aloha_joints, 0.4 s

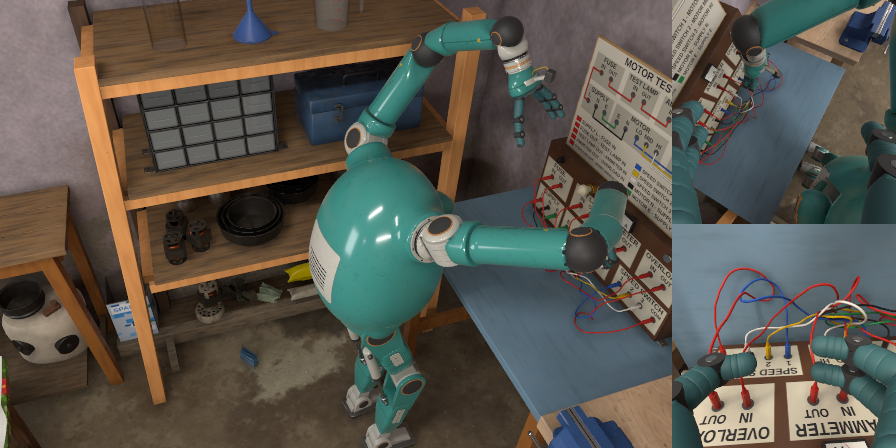R joints 123 84 -111 107 107 -70 -45, 471 -313 233, 18 3 -98, 6 100 4, 40, tips 0 -29 129, 12 28 131, -12 28 131. L joints 158 31 -75 66 -46 85 -79, 283 -175 612, 26 -46 -85, -93 -34 -11, 126, tips 0 75 145, 12 -74 147, -12 -74 147. Torso joints 478. Base. Camera -621 -1097 1350, 29 70 -66, 92 -38 0
[2.760, 0.549, -1.314, 1.144, -0.808, 1.475, -1.379, 1.00, 0.000, 0.075, 0.145, 0.012, -0.074, 0.147, -0.012, -0.074, 0.147, 2.151, 1.471, -1.929, 1.868, 1.865, -1.215, -0.786, 0.32, 0.000, -0.029, 0.129, 0.012, 0.028, 0.131, -0.012, 0.028, 0.131, 0.478, 0.000, 0.000, 0.000]

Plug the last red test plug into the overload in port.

[2.766, 0.547, -1.313, 1.140, -0.809, 1.478, -1.379, 1.00, 0.000, 0.075, 0.145, 0.012, -0.074, 0.147, -0.012, -0.074, 0.147, 2.221, 1.356, -1.908, 2.006, 1.863, -1.175, -0.504, 0.32, 0.000, -0.029, 0.129, 0.012, 0.028, 0.130, -0.012, 0.028, 0.131, 0.478, 0.000, 0.000, 0.000]
